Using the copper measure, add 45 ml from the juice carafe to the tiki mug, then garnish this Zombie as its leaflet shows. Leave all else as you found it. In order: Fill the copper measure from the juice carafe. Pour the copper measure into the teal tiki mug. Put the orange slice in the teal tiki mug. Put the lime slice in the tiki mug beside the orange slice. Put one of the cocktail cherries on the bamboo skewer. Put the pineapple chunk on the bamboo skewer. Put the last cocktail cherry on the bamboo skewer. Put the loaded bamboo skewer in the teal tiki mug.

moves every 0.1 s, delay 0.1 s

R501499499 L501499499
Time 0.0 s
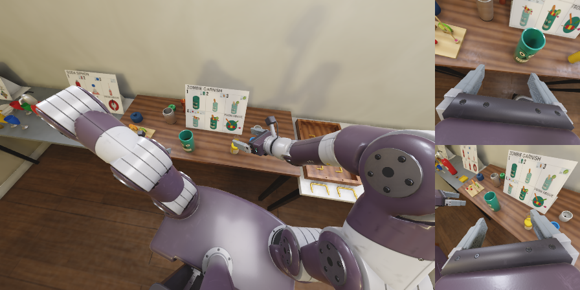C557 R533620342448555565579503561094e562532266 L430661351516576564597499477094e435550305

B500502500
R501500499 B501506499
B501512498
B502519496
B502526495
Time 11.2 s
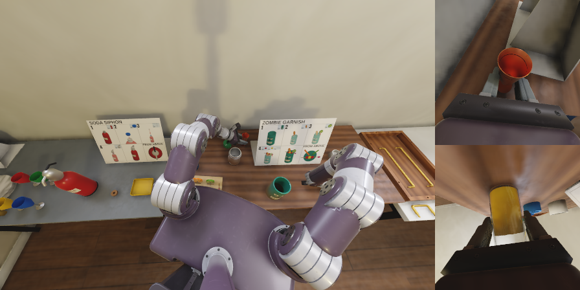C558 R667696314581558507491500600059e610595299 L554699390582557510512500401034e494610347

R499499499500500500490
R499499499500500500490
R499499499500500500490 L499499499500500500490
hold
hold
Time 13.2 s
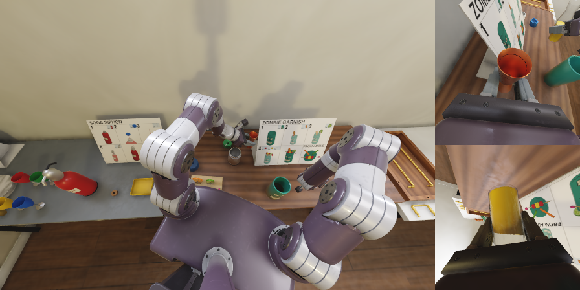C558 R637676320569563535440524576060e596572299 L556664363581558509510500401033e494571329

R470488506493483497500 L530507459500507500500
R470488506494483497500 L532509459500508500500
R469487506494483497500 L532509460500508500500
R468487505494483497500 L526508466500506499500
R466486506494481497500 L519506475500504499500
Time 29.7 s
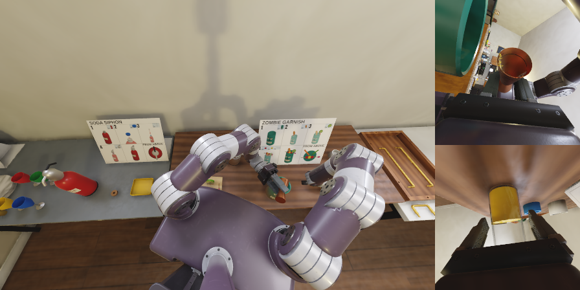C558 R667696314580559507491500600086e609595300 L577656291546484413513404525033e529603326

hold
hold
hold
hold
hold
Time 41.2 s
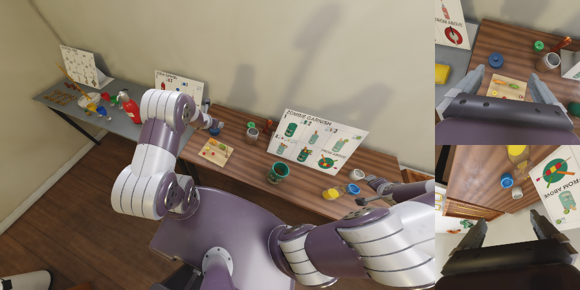C557 R674648294559574531454500589093e605547263 L501648388526574562592500461094e477553310

hold
hold
hold
hold
hold
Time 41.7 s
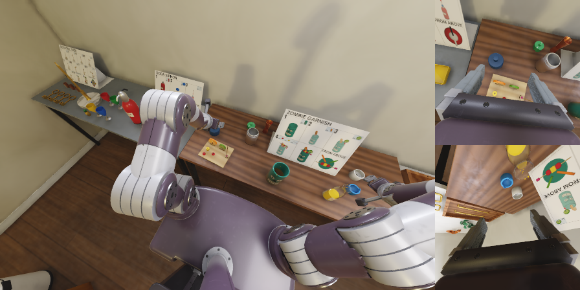C557 R674648293559575531454500589093e605547263 L501648388526574562592500461094e478553309

L499501500500502500464
L500507500500511500500
L501515500500522500460
L501523500499533500476
L501528500499541500500
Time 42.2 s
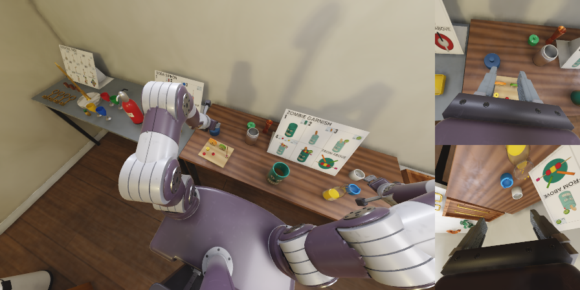C557 R674648293559574531454500589093e605547263 L502653388538574555582501442035e476552316

L501531498499545500500
L500532497499546500500
L498532496499546500500
L496532495500546500500
L495531495500545501500
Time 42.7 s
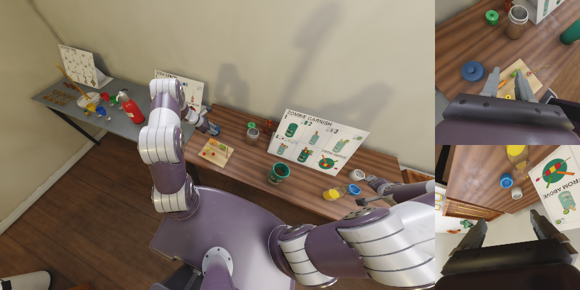C558 R674648293559574530454500589093e606547262 L502669387565576509514500401034e468567341

L495530496500542501500
L495526496500536501500
L496520497501527501500
L497510498501515501500
L499503498
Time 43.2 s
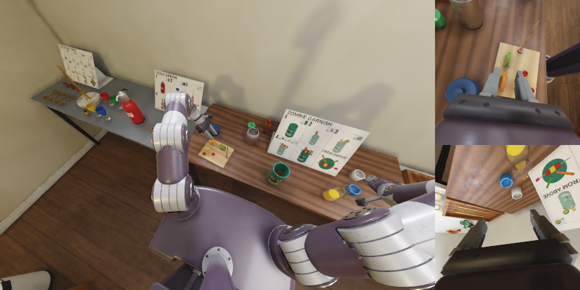C558 R674648293559574530454500589093e605547261 L500683386556577469452500413034e469589354

hold
hold
L500506501500500500497
L501515502
L500521501500500499497
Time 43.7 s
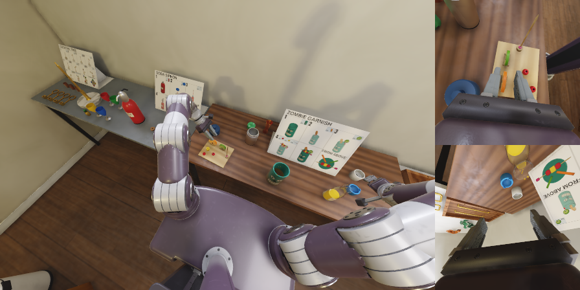C558 R674648293559574531454500589093e606547262 L500685386555577468450500413031e469592355

L500522500
L499518499
L500514498
L499507499
hold
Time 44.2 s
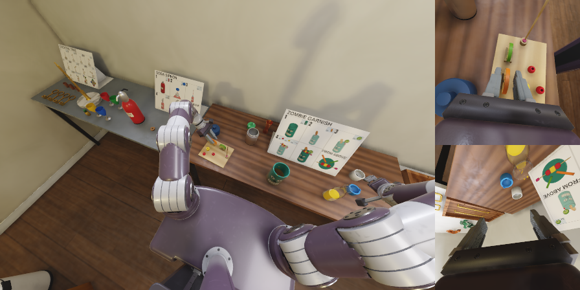C558 R674648293559574530454500589093e606547262 L500695386556576467450500414028e469601356

L499499499501500501497
L500500499
L500499499500500500497
hold
L499499499500500500497
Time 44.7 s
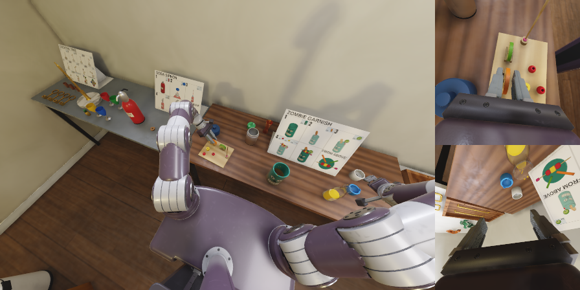C558 R674648293559574530454500589093e605547262 L500695386555577468450500414022e469602356

hold
L500499499500500500497
hold
L500499500500500500497
hold
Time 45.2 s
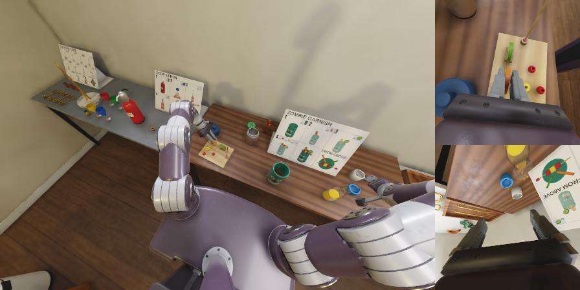C558 R674648293559574530454500589093e606547262 L500695386555577468450500414013e470602356

L499499499500500500497
hold
L499499499501500500497
hold
hold
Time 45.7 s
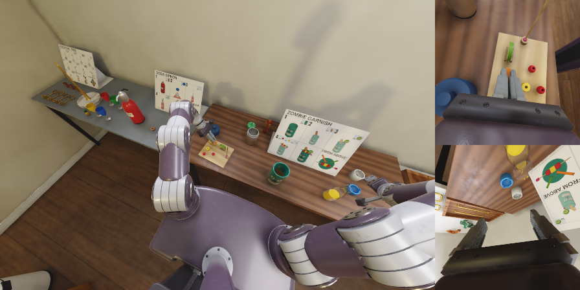C558 R674648293559574530454500589093e606547262 L500695386555577468450500414007e470602356

hold
hold
L500490499
L501479498
L509468493500503500500
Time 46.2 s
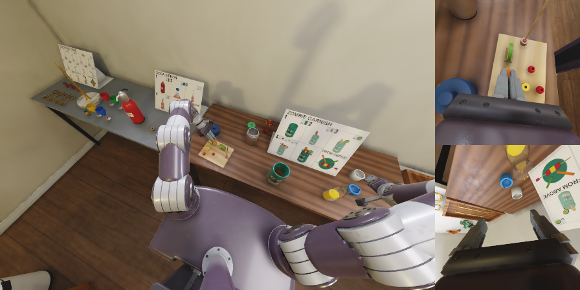C558 R674648293559574530454500589093e606547262 L500692386555577469450500413007e470600356

L518461488499506500500
L527455483499509500500
L531453479500511499500
L534453478500511499500
L535456477499511500500
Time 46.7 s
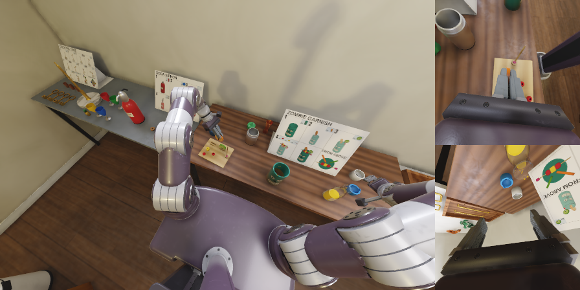C558 R674648293559574530454500589093e605547262 L512672379551577462439501421007e477582352

L538464475499512500500
L541474473499512499500
L546484471499512499500
L549493469499512500500
L551497468500512500500
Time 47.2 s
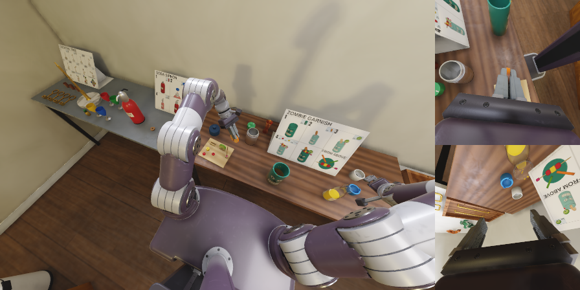C558 R674648293559574530454500589093e605547262 L534658366541577452424500435007e491569344

L551499469500512499500
L551499469499512499500
L551499468499512499500
L551501468500511499500
L551502468500511499500
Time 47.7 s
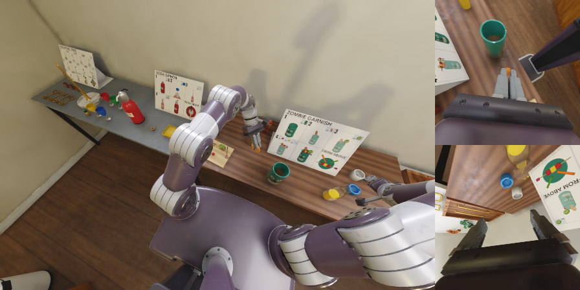C558 R674648293559575530454500589093e605547262 L561657349530577444412500453007e509572337

L551503469500511499500
L549503470500511499500
L540503475500509499500
L531503480500506499500
L517501489500503499500
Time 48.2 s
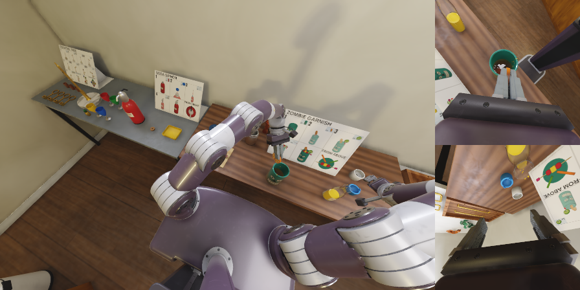C558 R674649293559575530454500589093e605547262 L584659335519577439405499470007e526582331

L505500495
hold
hold
hold
hold
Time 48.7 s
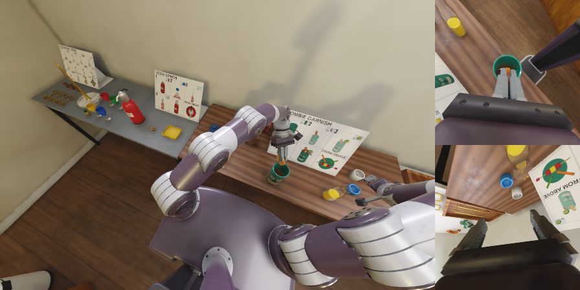C558 R674648293559574531454500589093e605547262 L588659333518577439404500472007e529585329

L499501500
L497502500
L496503500
L496504499
L497505499
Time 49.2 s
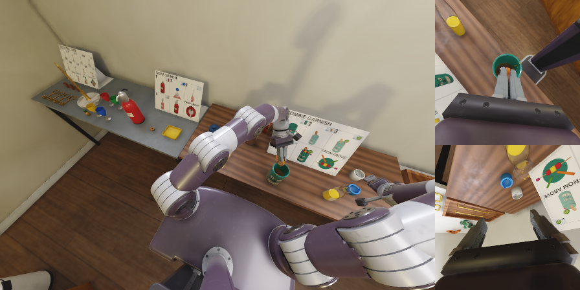C558 R674648293559575531454500589093e605547262 L587661333518577439404500472007e529585329

L498505499
L499505500
L499505499
L499505499
L498505499
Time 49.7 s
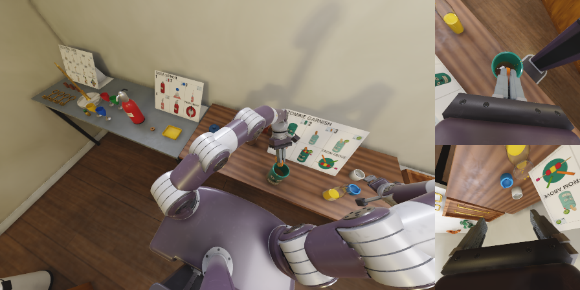C558 R674649293559575531454500589093e605547262 L587664333518577439404500472007e529587330

L498505500
L498505500
L499504499
L499504499
L499505499
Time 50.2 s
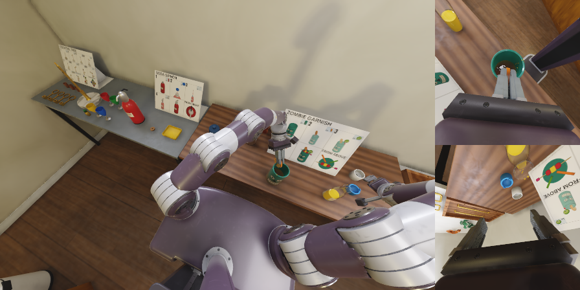C558 R674648293559575531454500589093e605547262 L587667333518577439404500472007e530589330

L498505499
L498505499
L498505500
L498499499
hold
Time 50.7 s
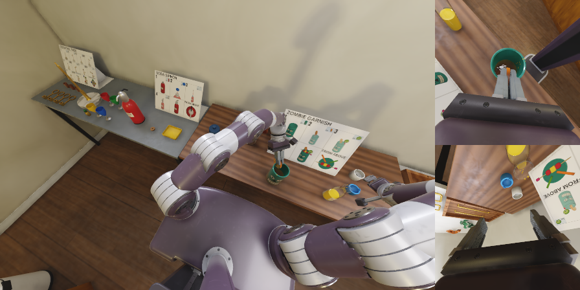C557 R674648293559574531454500589093e605547262 L587669334518577439404500472007e530591331

hold
L499499500
hold
hold
L499499499500501500517
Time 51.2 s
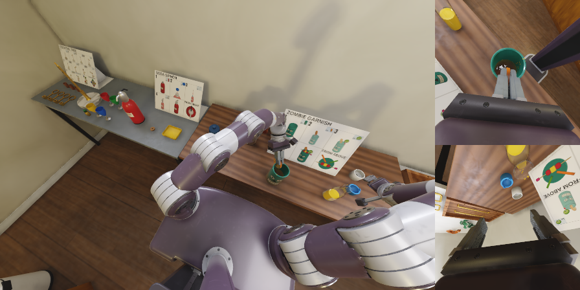C558 R674648293559574531454500589093e605547262 L587669333518577439404500472007e530591330

hold
hold
hold
hold
hold
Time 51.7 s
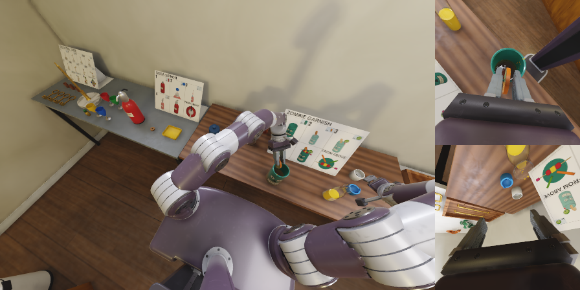C558 R674648293559575531454500589093e605547262 L587669333517577439404500473024e530591330

hold
L498499500
hold
L497499499
hold
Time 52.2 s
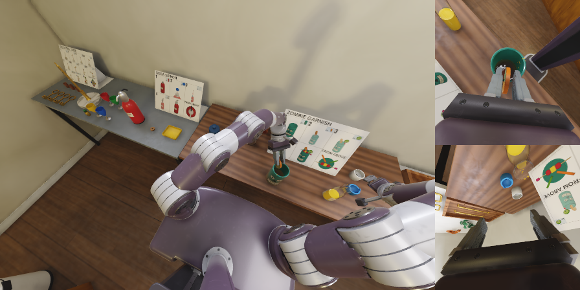C558 R674648293559575531454500589093e605547262 L587669333518577439404500472024e530591330

hold
hold
L498484502
L496471505500499500510
L484471512500496500500
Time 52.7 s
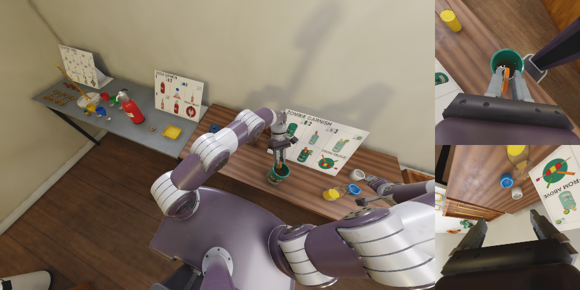C558 R674649293559575530454500589093e605547262 L586665334518577439404500472024e530590330

L471481518500493500500
L459491524500490500500
L452497527500488500500
L448500529500488500500
L448502528500488501500
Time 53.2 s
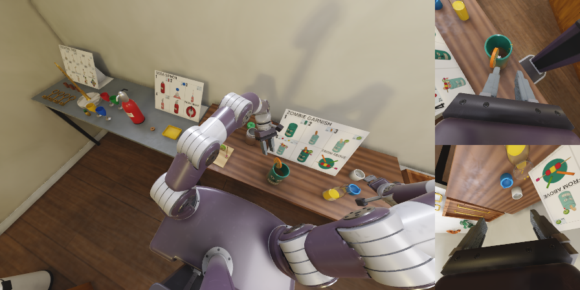C558 R674648293559575531454500589093e605547262 L569659345528577443410501457034e518576334

L448502528500488501500
L447502529500488501500
L446502530500488500500
L446503530500487501500
L447503529500487501500
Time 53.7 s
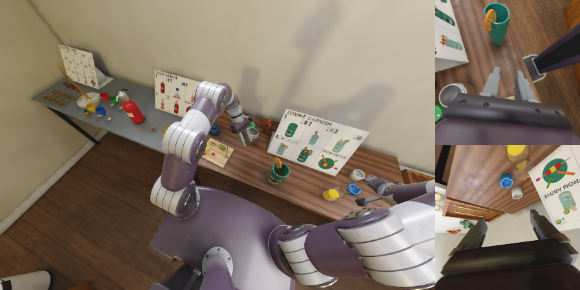C558 R674649293559575531454500589093e605547262 L543660361540577450422501438034e500571341

L448505528500488501500
L454512526500488500500
L462521522500487501500
L473535516500487501500
L483545510501488501500
